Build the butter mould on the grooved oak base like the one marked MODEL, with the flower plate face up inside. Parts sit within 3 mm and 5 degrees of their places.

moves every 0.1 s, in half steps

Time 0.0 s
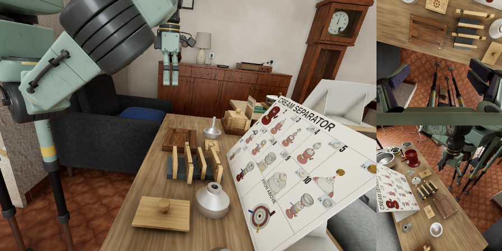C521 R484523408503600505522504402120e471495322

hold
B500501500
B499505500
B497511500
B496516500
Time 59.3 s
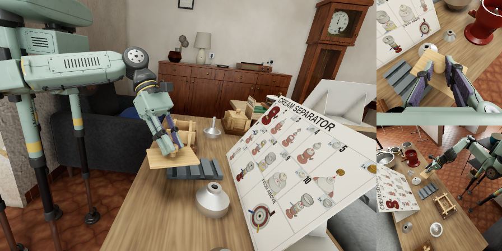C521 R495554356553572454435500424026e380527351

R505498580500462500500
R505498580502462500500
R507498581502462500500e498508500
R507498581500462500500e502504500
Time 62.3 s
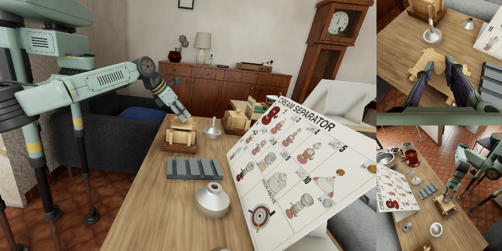C521 R499559430562572532546500411026e398539350

R500510500
R500510500
R498510500
R498508500
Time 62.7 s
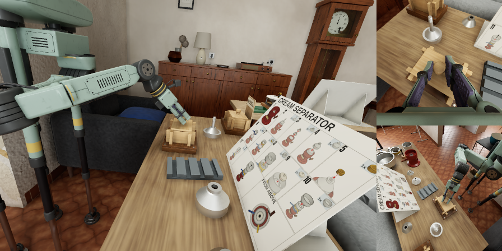C521 R499562430562572532546500411026e398540350

R500504500
hold
hold
R500500502500498500519
hold
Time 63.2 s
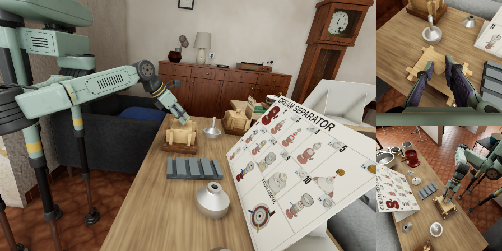C521 R499562430562572532546500411027e398541350

hold
hold
hold
hold
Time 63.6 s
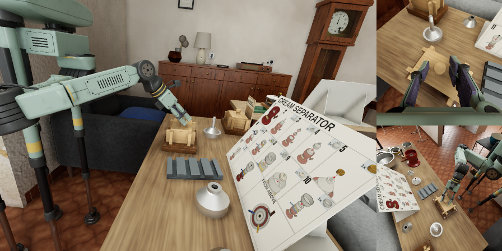C521 R499562431562572532547500411046e398541350

hold
hold
R496482496
R488462493500500500511
R477440488
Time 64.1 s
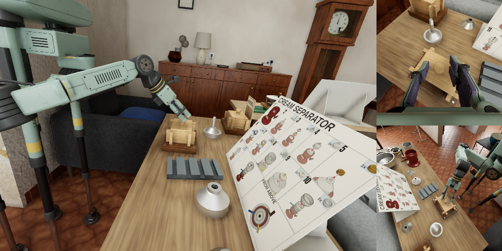C521 R497556430562572532547500411048e397539350

R467426484500500500533
R459424477
R457432477500500500529
R465450482
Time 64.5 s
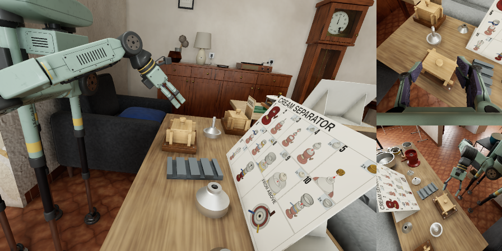C521 R489542425562572532546500411076e389533350

R477466488500500502514
R488480493
R494490496
R496496498
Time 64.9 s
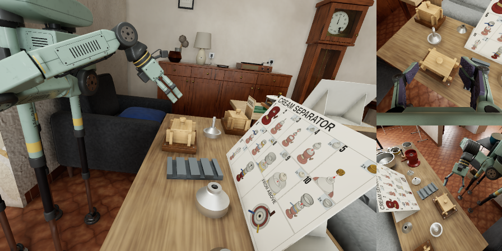C521 R485537424561572532546500411090e386531350

hold
hold
hold
hold
